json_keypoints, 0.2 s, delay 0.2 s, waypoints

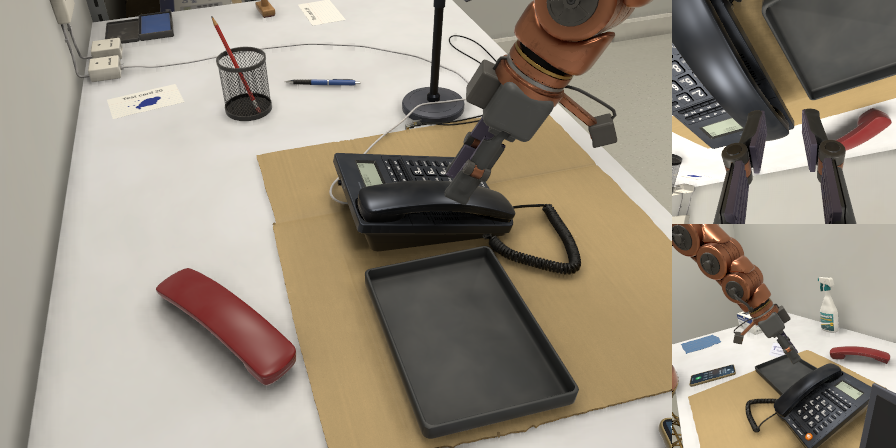R 496 -320 137, 39 -14 -91, 39 92 3, 30. Camera 741 195 556, -15 -74 -65, -97 23 -5
{"arm": {"points": [448.8, -303.2, 246.0, 485.9, -343.1, 136.2, 505.6, -297.0, 137.6]}}

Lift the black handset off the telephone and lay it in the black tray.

{"arm": {"points": [419.7, -359.6, 223.5, 467.6, -414.5, 116.5, 481.3, -318.4, 117.3]}}
